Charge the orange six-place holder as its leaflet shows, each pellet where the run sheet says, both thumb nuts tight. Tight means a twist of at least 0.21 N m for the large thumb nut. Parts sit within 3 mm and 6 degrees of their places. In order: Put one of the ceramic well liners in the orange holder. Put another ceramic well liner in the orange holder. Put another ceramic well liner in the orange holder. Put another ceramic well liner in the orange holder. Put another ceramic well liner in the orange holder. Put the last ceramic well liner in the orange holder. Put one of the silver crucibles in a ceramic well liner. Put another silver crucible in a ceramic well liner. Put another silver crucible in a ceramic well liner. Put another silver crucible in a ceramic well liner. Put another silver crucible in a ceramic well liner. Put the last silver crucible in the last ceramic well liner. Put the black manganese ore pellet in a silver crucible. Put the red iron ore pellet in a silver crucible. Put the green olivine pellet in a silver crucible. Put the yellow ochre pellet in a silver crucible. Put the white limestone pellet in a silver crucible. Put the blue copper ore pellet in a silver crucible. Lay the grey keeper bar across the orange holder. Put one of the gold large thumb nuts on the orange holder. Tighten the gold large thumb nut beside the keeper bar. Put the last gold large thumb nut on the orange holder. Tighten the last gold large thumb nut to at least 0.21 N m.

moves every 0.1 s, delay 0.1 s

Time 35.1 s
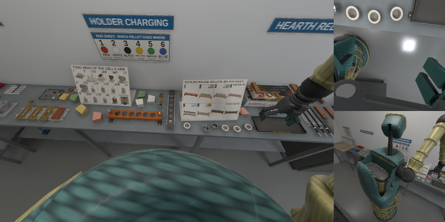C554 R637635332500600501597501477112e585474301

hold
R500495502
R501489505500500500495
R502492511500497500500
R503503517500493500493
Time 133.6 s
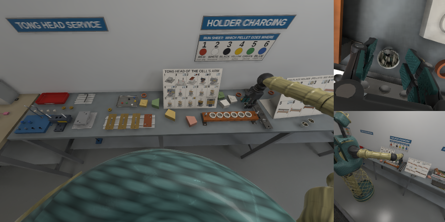C554 R657685402500600500497500600054e665583291

R499499500500500500475
hold
hold
hold
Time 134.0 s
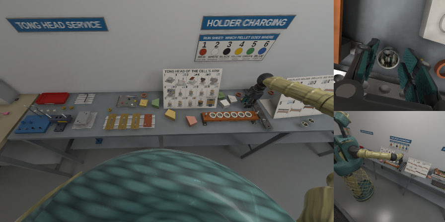C554 R657685402500600500497500600033e665583291

hold
hold
R499488499
R497476499e504490495
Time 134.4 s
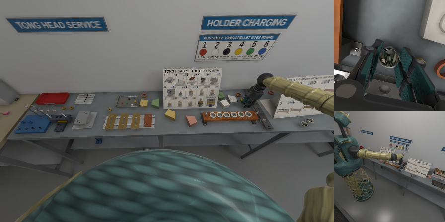C554 R657683401500600500497500600033e665582290

R492468497e506488491
R485468494
R479472492
R474477490
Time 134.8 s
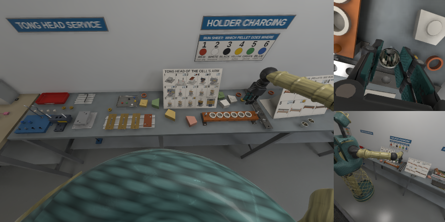C554 R653672400500600501497499600033e668578288

R466483487e504492493
R459488485e504494494
R454493482e502496496
R449495480e500495500
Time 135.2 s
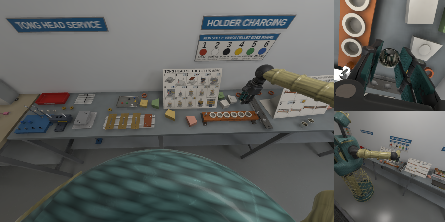C554 R635665393500600501497499600033e670573284

R447497479e499497502
R447497480e498498504
R447498479e497498505
R448498479e496498507
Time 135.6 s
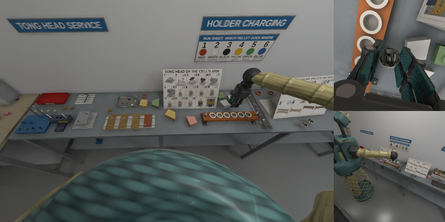C554 R615665385500600501497499600033e670573284

R448500479e493500512
R448501480e491500515
R452505482500500500500e491503515
R458508484
